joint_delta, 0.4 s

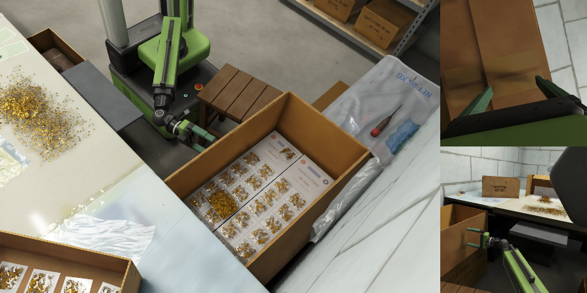R joints 45 9 93 -57 -2, 673 -324 586, 98 21 4, -4 -1 100, 110. Torso joints 75. Camera 1134 -852 1716, -33 42 -85, 70 71 8

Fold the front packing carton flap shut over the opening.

R500500506500498500 T473
